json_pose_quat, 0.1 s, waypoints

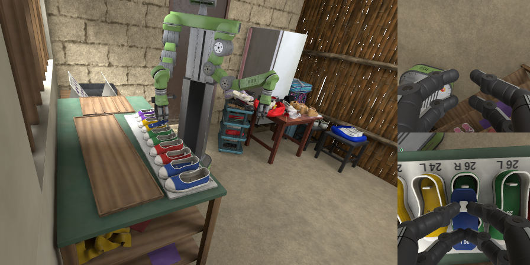R 601 43 905, -7 6 -100, 65 76 0, 5, tips 19 -10 146, 18 11 146, -18 6 145, -18 -5 145. L 200 564 930, 0 0 -100, 96 27 0, 12, tips 18 15 147, 18 -14 147, -18 -14 147, -18 14 147. Base. Camera 1630 598 1420, -86 -27 -44, -36 92 13
{"right": {"position": [0.601, 0.043, 0.905], "rotation": [0.044, -0.347, -0.937, -0.015], "gripper": 0.005, "thumb": [0.019, -0.010, 0.146], "index": [0.018, 0.011, 0.146], "middle": [-0.018, 0.006, 0.145], "ring": [-0.018, -0.005, 0.145]}, "left": {"position": [0.200, 0.564, 0.930], "rotation": [0.002, -0.605, -0.796, -0.001], "gripper": 0.012, "thumb": [0.018, 0.015, 0.147], "index": [0.018, -0.014, 0.147], "middle": [-0.018, -0.014, 0.147], "ring": [-0.018, 0.014, 0.147]}, "base": [0.000, 0.000, 0.000]}

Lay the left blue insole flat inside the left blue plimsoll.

{"right": {"position": [0.600, 0.043, 0.905], "rotation": [0.045, -0.344, -0.938, -0.016], "gripper": 0.000, "thumb": [0.019, 0.004, 0.139], "index": [0.018, -0.011, 0.135], "middle": [-0.018, -0.014, 0.134], "ring": [-0.018, 0.014, 0.134]}, "left": {"gripper": 0.013, "middle": [-0.018, -0.015, 0.147], "ring": [-0.018, 0.015, 0.147]}, "base": [0.003, 0.004, 0.000]}
